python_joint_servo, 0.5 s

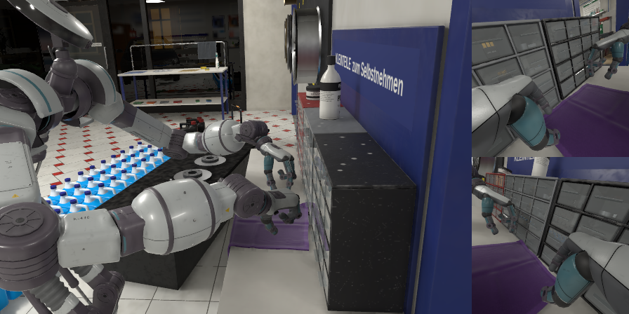R joints 84 55 -68 101 82 -32 8, 778 -147 904, 7 41 -91, 81 50 29, 21, tips 21 29 153, 22 87 154, 9 54 93. L joints 62 41 -34 101 67 -53 7, 778 124 905, 6 -41 -91, -84 47 -27, 21, tips 21 -30 153, 22 -87 155, 9 -55 93. Torso joints 443. Camera 764 -1116 1422, -11 95 -31, 99 10 -5
right.servo_j([1.472, 0.960, -1.193, 1.755, 1.428, -0.555, 0.142])
right.gripper.move(0.021)
right.move_thumb(0.021, 0.029, 0.153)
right.move_index(0.022, 0.087, 0.154)
right.move_middle(0.009, 0.054, 0.093)
left.servo_j([1.088, 0.712, -0.598, 1.770, 1.171, -0.931, 0.124])
left.gripper.move(0.021)
left.move_thumb(0.021, -0.030, 0.153)
left.move_index(0.022, -0.087, 0.155)
left.move_middle(0.009, -0.055, 0.093)
torso.move(0.443)

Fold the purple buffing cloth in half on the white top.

right.servo_j([1.516, 0.924, -1.187, 1.701, 1.715, -0.747, -0.367])
left.servo_j([1.178, 0.712, -0.658, 1.714, 1.399, -1.066, -0.282])
left.move_index(0.022, -0.087, 0.154)
